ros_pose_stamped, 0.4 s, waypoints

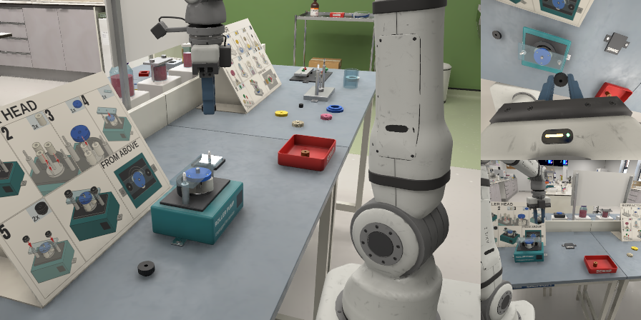R 426 -174 223, -1 0 -100, 29 -96 0, 27. Camera 103 647 484, 28 -88 -39, -95 -30 -1
pose: {position: {x: 0.4259, y: -0.1738, z: 0.2230}, orientation: {x: 0.989, y: 0.148, z: -0.005, w: 0.000}}
gripper: {position: 0.0266}

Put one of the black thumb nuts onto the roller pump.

pose: {position: {x: 0.4269, y: -0.1699, z: 0.1540}, orientation: {x: 0.970, y: 0.244, z: -0.003, w: 0.002}}
gripper: {position: 0.0002}
